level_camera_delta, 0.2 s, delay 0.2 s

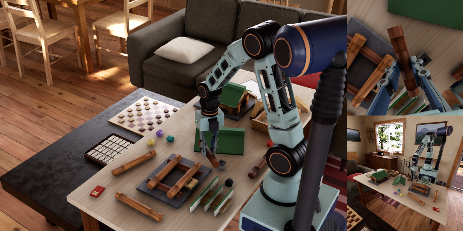R 111 999 1266, 0 100 1, 94 -1 33, 26. Base. Camera 1093, -1 55 84, 100 3 0

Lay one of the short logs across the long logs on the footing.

R454500496500464501491 B500500500
